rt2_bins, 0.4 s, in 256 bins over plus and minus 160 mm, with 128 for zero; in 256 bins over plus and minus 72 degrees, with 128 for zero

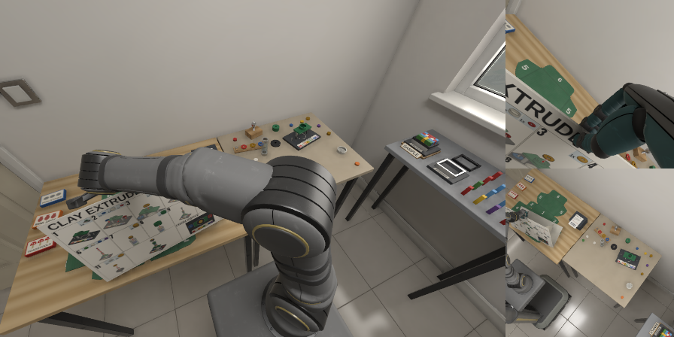R 438 277 311, 7 1 -100, 100 1 7, 0, tips 12 31 104, 17 42 105, 4 44 106. Base. Camera 12 128 750, 62 -27 -74, -40 -92 0

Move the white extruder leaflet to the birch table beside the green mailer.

0 146 130 115 128 131 128 255 128 128 128 128 128 128 128 128 128 128 128 128
